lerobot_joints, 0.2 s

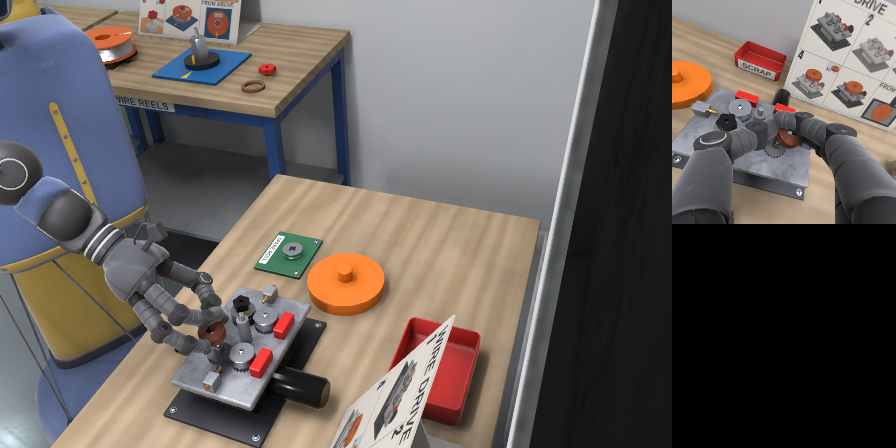R joints 133 28 -126 124 -31 -25 -136, 799 49 142, 69 43 -58, 64 -74 22, 11, tips 0 -17 173, 15 -3 167, -15 35 180. Torso joints 480. Base. Camera 1440 -158 809, -65 45 -61, 61 79 -6
{"j1.pos": 132.7, "j2.pos": 27.5, "j3.pos": -126.1, "j4.pos": 124.1, "j5.pos": -31.1, "j6.pos": -24.7, "j7.pos": -136.3, "grip.pos": 7, "thumb_x.pos": 0.0, "thumb_y.pos": -17.4, "thumb_z.pos": 173.0, "index_x.pos": 15.2, "index_y.pos": -3.4, "index_z.pos": 167.4, "middle_x.pos": -15.2, "middle_y.pos": 35.2, "middle_z.pos": 180.0, "t1.pos": 480.0, "forward.pos": 0.0, "left.pos": 0.0, "turn_left.pos": 0.0}

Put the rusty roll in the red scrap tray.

{"j1.pos": 135.8, "j2.pos": 26.1, "j3.pos": -123.9, "j4.pos": 120.8, "j5.pos": -34.0, "j6.pos": -18.6, "j7.pos": -134.5, "grip.pos": 0, "thumb_x.pos": 0.0, "thumb_y.pos": 3.6, "thumb_z.pos": 163.0, "index_x.pos": 15.2, "index_y.pos": 0.6, "index_z.pos": 169.4, "middle_x.pos": -15.2, "middle_y.pos": -1.8, "middle_z.pos": 166.0, "t1.pos": 480.1, "forward.pos": -0.1, "left.pos": -0.1, "turn_left.pos": 0.0}
